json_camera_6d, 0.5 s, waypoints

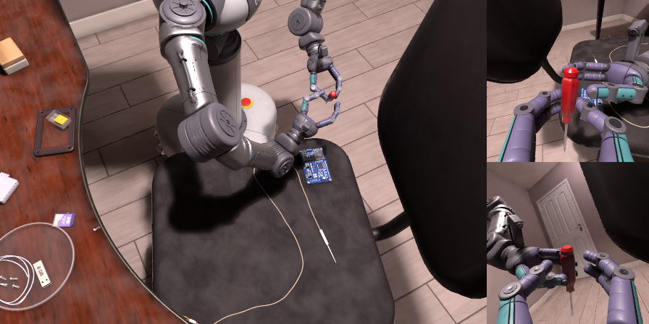R 183 -134 900, 67 -74 0, 74 67 -8, 30, tips 0 -21 95, 8 21 97, -8 21 96. L 192 -148 919, 31 95 -7, -95 31 5, 10, tips 0 11 96, 8 -10 97, -8 -10 97. Camera 1344, 0 -53 -85
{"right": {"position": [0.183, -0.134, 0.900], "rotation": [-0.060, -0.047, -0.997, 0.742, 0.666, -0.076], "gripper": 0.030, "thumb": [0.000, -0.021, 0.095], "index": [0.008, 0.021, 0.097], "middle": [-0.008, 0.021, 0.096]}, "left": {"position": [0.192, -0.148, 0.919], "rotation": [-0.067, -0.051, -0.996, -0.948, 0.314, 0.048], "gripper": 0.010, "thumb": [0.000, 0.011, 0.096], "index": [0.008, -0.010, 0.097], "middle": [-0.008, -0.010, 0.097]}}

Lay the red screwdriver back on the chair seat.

{"right": {"position": [0.188, -0.139, 0.900], "rotation": [-0.060, -0.047, -0.997, 0.742, 0.666, -0.076], "gripper": 0.022, "thumb": [0.000, -0.017, 0.095], "index": [0.008, 0.016, 0.097], "middle": [-0.008, 0.017, 0.096]}, "left": {"position": [0.192, -0.148, 0.919], "rotation": [-0.067, -0.051, -0.996, -0.948, 0.314, 0.048], "gripper": 0.000, "thumb": [0.000, 0.002, 0.092], "index": [0.008, -0.004, 0.095], "middle": [-0.008, -0.001, 0.093]}}
